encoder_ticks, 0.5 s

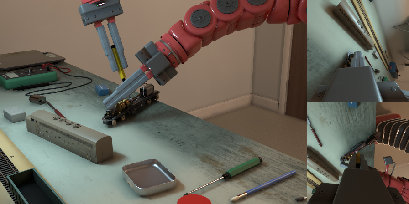R joints -5 34 17 -12 3 -22 76, 591 -254 953, -15 26 -95, -95 24 22, 10. L joints -28 9 -10 15 -49 -12 111, 654 -185 899, 79 -22 -57, 44 -45 78, 0. Torso joints 831. Camera 991 447 1140, -54 -78 -32, -82 58 -3
1992,2435,2245,1913,2079,1793,2912,10,1729,2149,1936,2214,1495,1906,3306,0,831

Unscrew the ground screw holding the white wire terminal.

2014,2434,2228,1912,2090,1792,2166,1,1731,2150,1935,2214,1499,1905,3300,0,830
